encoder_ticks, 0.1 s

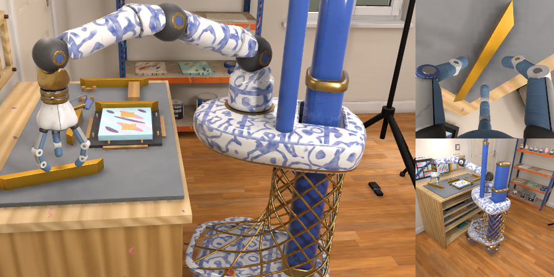R joints -49 62 15 41 -14 78 -68, 439 516 867, 1 0 -100, -60 80 0, 64, tips 0 -40 146, 35 20 147, -35 20 147. Torso joints 460. Base. Camera -79 1377 1391, 17 -88 -43, -98 -21 3
1495,2753,2224,2510,1885,2936,1274,64,0,-40,146,35,20,147,-35,20,147,460,0,0,2048

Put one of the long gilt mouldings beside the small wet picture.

1496,2749,2224,2516,1885,2930,1275,64,0,-40,146,35,20,147,-35,20,147,460,0,0,2048
